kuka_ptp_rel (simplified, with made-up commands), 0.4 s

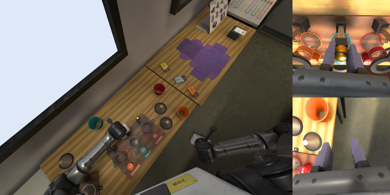R joints -5 64 -77 135 -19 -93 -50, 142 -330 229, 39 -39 -83, -70 -71 0, 40. L joints 16 28 -61 109 27 -92 81, 315 103 180, 0 0 -100, 32 -95 0, 26. Torso joints 639. Base. Head -20 69. Camera 213 -19 962, 34 -12 -93, -34 -94 0

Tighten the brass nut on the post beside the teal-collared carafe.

L: PTP_REL {A1 9.50, A2 3.24, A3 -12.33, A4 0.00, A5 5.84, A6 5.26, A7 -35.59}
L: GRIP(0.0)
